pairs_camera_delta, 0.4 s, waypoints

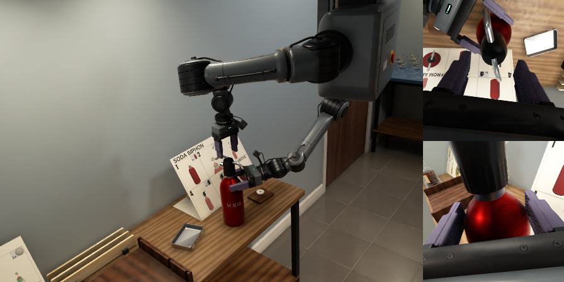R 75 166 1472, -96 26 -11, -22 -40 89, 87. L 62 41 1414, 10 90 43, -78 34 -52, 63. Base. Camera 1768, -11 -90 -43

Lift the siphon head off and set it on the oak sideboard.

R: position x=+0 y=+1 z=+1 rotation rx=+0.0 ry=+0.3 rz=-0.2 grip=-10 | L: position x=+0 y=+1 z=+0 rotation rx=+5.0 ry=+44.4 rz=+21.3 | base forward=+0 left=+0 turn_left=+0.0
